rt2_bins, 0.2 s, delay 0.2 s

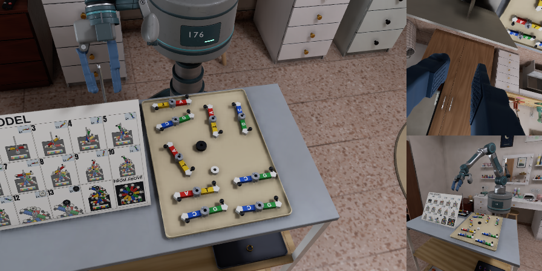R 618 -318 321, 69 2 -73, -2 100 1, 33. Base. Camera 1232 -298 962, -57 19 -80, 21 97 8

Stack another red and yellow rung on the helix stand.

0 148 144 122 127 124 92 163 128 128 128
